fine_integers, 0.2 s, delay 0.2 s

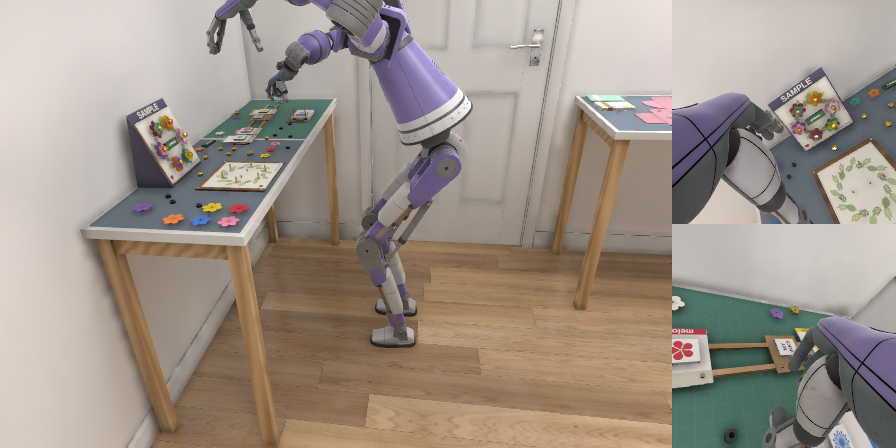R 480 -230 894, 8 5 -100, 80 -59 4, 28, tips 16 17 107, 16 77 107, 7 43 74, -10 40 66. L 399 325 1180, 0 0 -100, -100 0 0, 96, tips 15 12 123, 21 -106 124, 4 -106 125, -13 -107 122. Base. Camera -70 1551 1346, 17 -86 -48, -99 -16 -5
47977,-22994,89416,-27935,-14104,-1534,2790,1611,1707,10691,1648,7673,10726,653,4322,7378,-986,4030,6606,39862,32537,118000,22206,-22220,-17,9600,1503,1199,12308,2110,-10566,12423,398,-10620,12530,-1255,-10690,12154,0,0,0

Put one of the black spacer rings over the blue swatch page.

47317,-17841,89412,-25452,-18343,-1413,2799,1606,1701,10696,1645,7677,10721,653,4319,7384,-984,4030,6616,39832,32500,117981,22202,-22219,-14,9600,1503,1199,12308,2110,-10566,12424,398,-10620,12530,-1255,-10691,12154,8,-3,-2
